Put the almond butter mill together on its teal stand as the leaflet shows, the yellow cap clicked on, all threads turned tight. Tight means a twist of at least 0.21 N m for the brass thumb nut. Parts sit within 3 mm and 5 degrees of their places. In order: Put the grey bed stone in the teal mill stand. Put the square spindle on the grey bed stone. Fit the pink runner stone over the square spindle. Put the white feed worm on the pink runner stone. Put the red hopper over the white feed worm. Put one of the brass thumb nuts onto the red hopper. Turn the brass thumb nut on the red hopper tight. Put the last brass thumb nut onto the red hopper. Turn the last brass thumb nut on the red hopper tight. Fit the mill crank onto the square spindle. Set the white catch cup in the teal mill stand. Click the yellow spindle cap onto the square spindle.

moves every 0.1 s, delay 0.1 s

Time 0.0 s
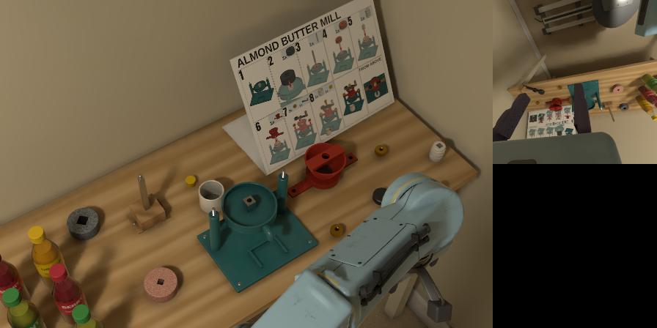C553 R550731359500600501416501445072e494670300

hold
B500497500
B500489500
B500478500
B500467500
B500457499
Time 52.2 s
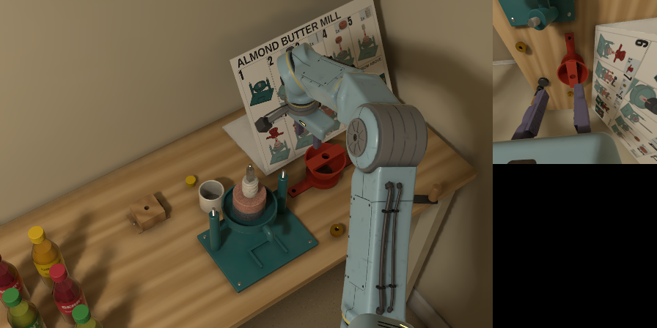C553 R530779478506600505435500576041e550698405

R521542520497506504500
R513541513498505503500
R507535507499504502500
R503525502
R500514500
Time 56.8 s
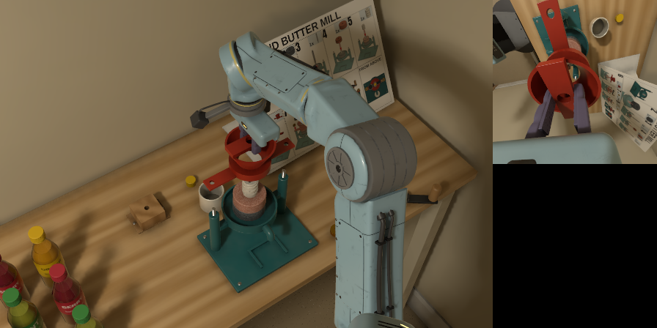C553 R495751446500600500445500583027e535678377

R501534499
R501524500
R500511500
hold
hold
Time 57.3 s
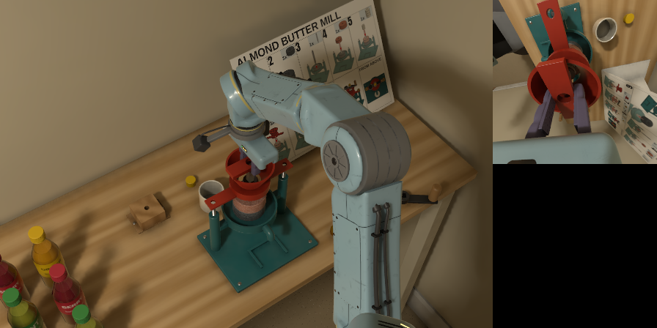C553 R495765446500600500445500583027e535680382

hold
R500500500
R500502499
R500504499
R500504499
R500504500e502502503
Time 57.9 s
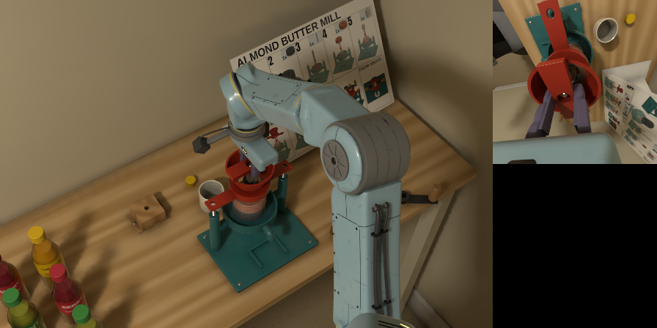C553 R495766445500600500445500583027e535681382

R500505500e502502503
R500505500e501502502
R500505499e500501502
R500505500e500501502
R500505500e500501502
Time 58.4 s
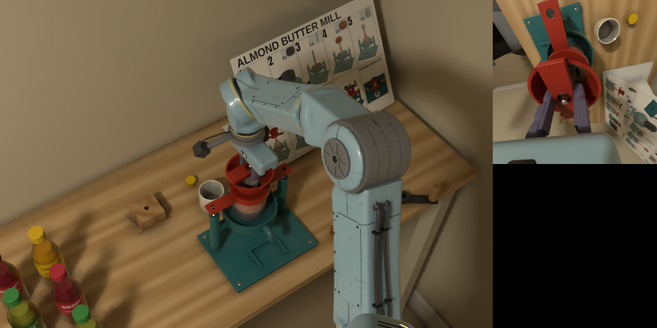C553 R495769445500600500445500583027e535682384

R500505500
R500505500
R500505500
R500505500
R500505500
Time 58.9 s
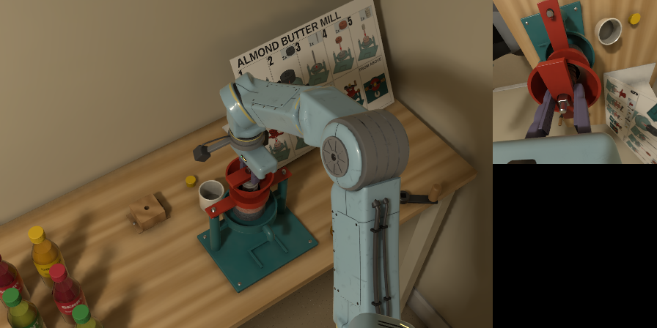C553 R495772445500600500445500583027e535683385

R500505500
R500504499
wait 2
R500500500500500500500
hold
R500501500500500500513
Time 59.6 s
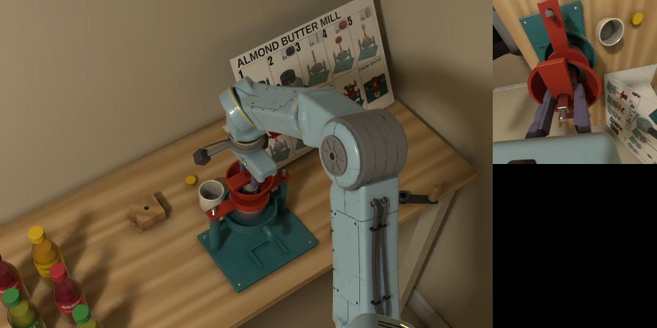C553 R495774445500600500445500583027e535683386

hold
hold
hold
hold
hold
R499499502
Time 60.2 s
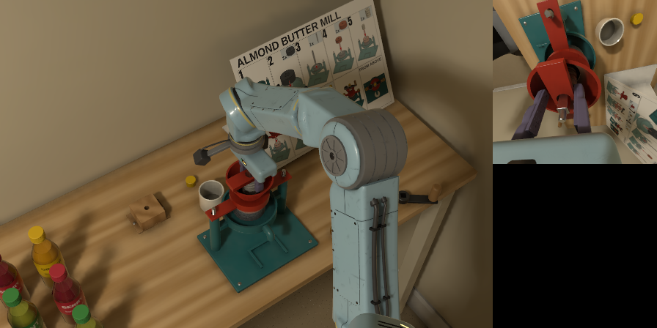C553 R495774445500600500445500583040e535683386

R498496504
R499484504
R503471502
R516469502501499500500
R530477504500496500500
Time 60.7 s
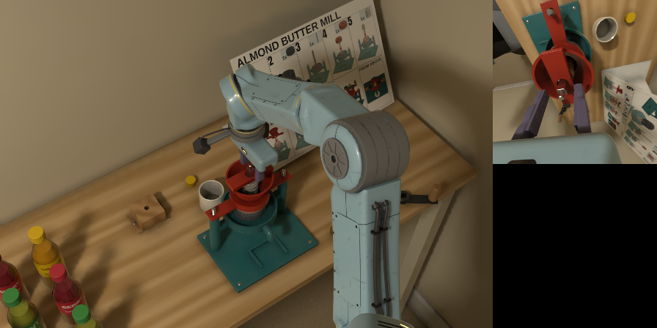C553 R498764447500600501444499583040e536681382

R546495504500488500500
R555515502500481500500e527498496
R556530498500478500500e529501502
R551539496499478500500
R545546493500478500500
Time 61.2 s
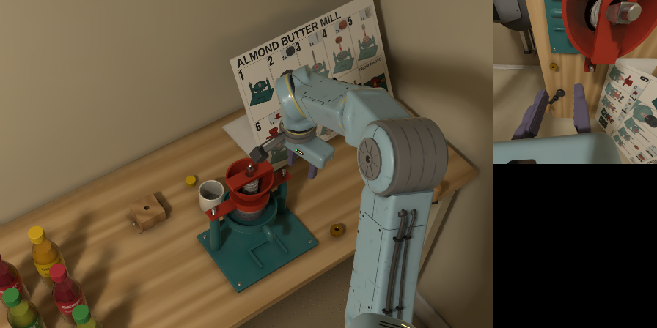C553 R525773446500600500421500561040e549680380

R540550492500478500497
R533554491500478499500
R525557492500479499500
R517555493500480500500e517524528
R512551495500482500500e513525529
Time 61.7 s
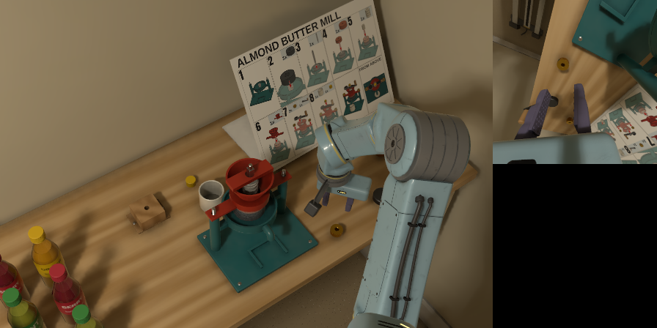C553 R541803442500600500403500524037e560689392

R506540497500488500500e504521524
R501530498500493499500e499516519
R500515499e498508510
R500505500e498502503
hold
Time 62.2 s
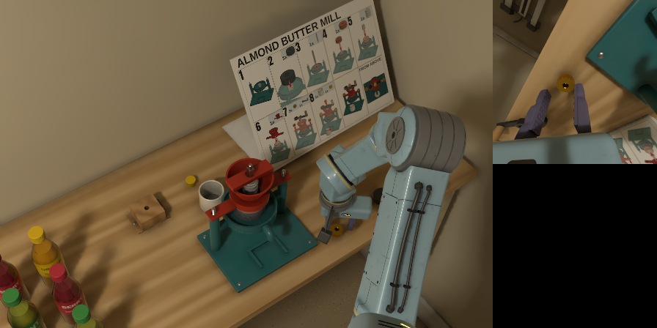C553 R543816441500600500401500511037e562697400

hold
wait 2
R499503501
R498507502
R499511502500500501500
R500512500501500501495
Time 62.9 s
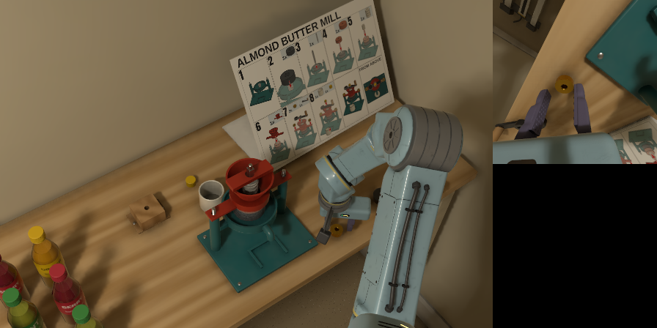C553 R542818441500600500401500512037e561698402

R502509500
R503504500
hold
hold
hold
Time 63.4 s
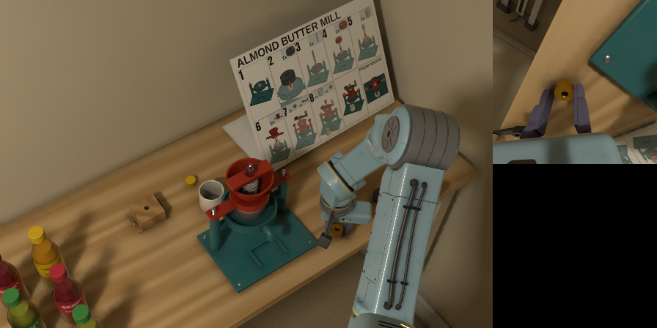C553 R543821441500600501401499512032e561700404

R500501500500500500468
hold
R500500500
hold
hold
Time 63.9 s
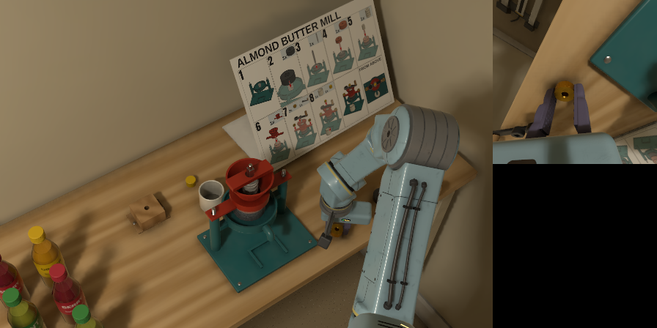C553 R543822441500600501401499512027e561700404

hold
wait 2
R499486498
R497471494
R491460486
R484455479
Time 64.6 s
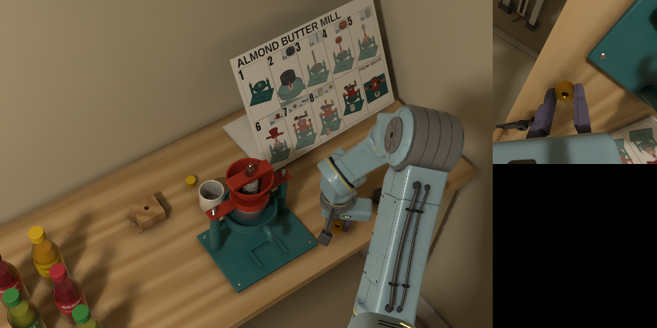C553 R542813439500600501401500512027e561692396

R477453474
R474454472499497500500
R470456474499485500500
R466456475499472500500e492480462
R462459479499466500500
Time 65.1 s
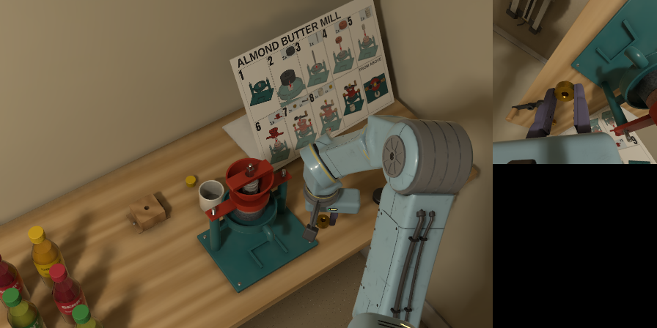C553 R528788426500600501400500496027e553677373

R459461483499465500500
R454462487500465501500
R451465492500465501500
R447470499499465500500
R446478506499466500500e494510527
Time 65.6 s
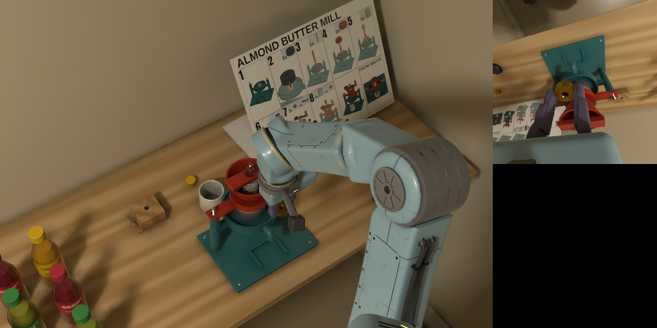C553 R503768419500600501423500436027e547674366

R447492512500467501500e493517541
R452506516500469501500
R464522515500477500500
R478533511500485500500
R490532505
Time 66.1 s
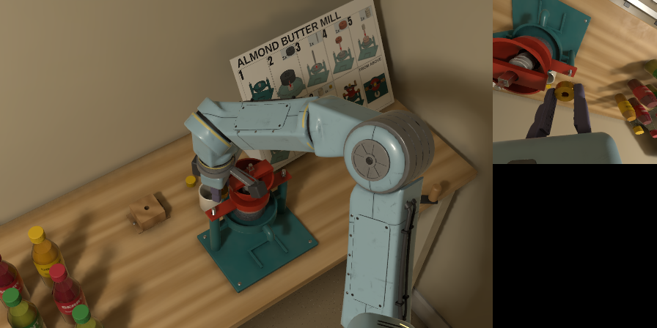C553 R479770426500600499467500406027e541685389

R497526502501498501500
R501515500
hold
hold
hold
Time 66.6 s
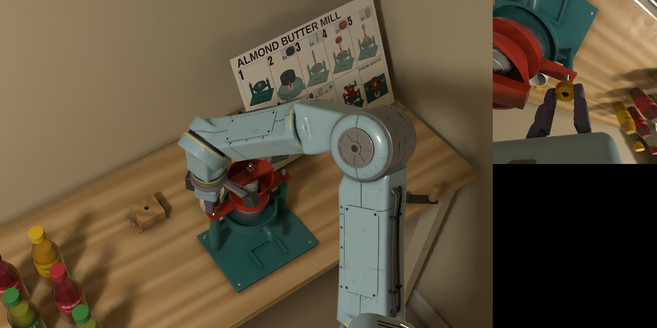C553 R478779427499600500471500404027e540687392

R500501500500500499500
R500502500
R500503500500500499500
R500505500
R500506500
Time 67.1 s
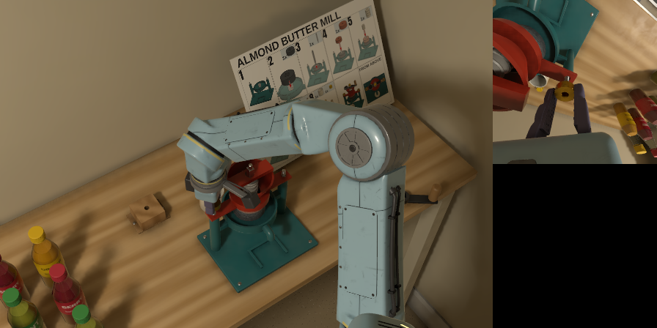C553 R478781427500600500471500404027e539688393

R500506500
R500505500
R500506500
R501505500
R500504500
